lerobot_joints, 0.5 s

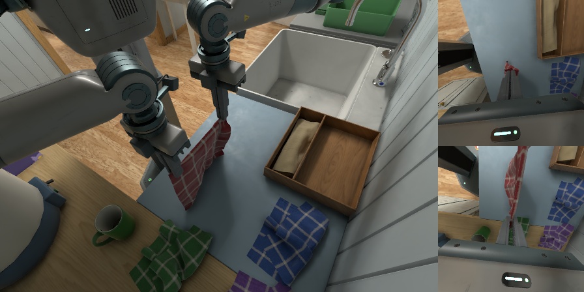R joints 84 26 -94 116 -98 86 -22, 497 -61 221, -1 0 -100, 92 39 -1, 9. L joints 77 37 -89 135 78 -93 30, 416 133 221, 0 0 -100, 92 39 0, 2. Torso joints 880. Base. Camera 802 -78 669, -54 25 -81, 55 83 -11
{"right_j1.pos": 83.8, "right_j2.pos": 26.0, "right_j3.pos": -94.5, "right_j4.pos": 116.4, "right_j5.pos": -98.0, "right_j6.pos": 85.9, "right_j7.pos": -21.8, "right_grip.pos": 7, "left_j1.pos": 76.6, "left_j2.pos": 36.8, "left_j3.pos": -88.6, "left_j4.pos": 134.6, "left_j5.pos": 77.7, "left_j6.pos": -92.9, "left_j7.pos": 30.1, "left_grip.pos": 1, "t1.pos": 880.4, "forward.pos": 0.0, "left.pos": 0.0, "turn_left.pos": 0.0}

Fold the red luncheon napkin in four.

{"right_j1.pos": 81.8, "right_j2.pos": 23.2, "right_j3.pos": -96.4, "right_j4.pos": 108.4, "right_j5.pos": -100.4, "right_j6.pos": 83.1, "right_j7.pos": -26.5, "right_grip.pos": 5, "left_j1.pos": 74.2, "left_j2.pos": 38.8, "left_j3.pos": -90.1, "left_j4.pos": 128.5, "left_j5.pos": 73.8, "left_j6.pos": -90.1, "left_j7.pos": 22.5, "left_grip.pos": 4, "t1.pos": 880.4, "forward.pos": 0.0, "left.pos": 0.0, "turn_left.pos": 0.0}
